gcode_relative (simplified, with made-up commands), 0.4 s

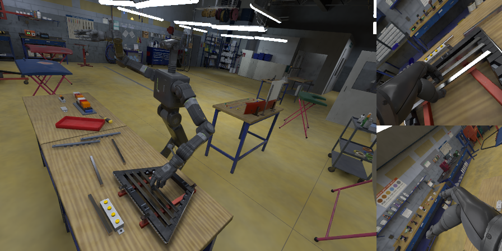R 553 -241 1531, 87 47 -11, 47 -88 -1, 96, tips 15 -12 123, 21 106 124, 4 106 125, -13 107 122, -28 104 102. L 379 640 912, 12 -2 -99, -99 -7 -12, 23, tips 15 -28 124, 24 -66 125, 6 -66 125, -10 -40 66, -21 -39 60. Base. Camera 716 1221 1587, -57 -71 -43, -81 56 15

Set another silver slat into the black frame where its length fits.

T1 G91 G1 X-0.1 Y-0.3 Z0.0
T2 G91 G1 X9.7 Y-59.1 Z42.9 A0.5 B-5.2 C-0.6 S23.4
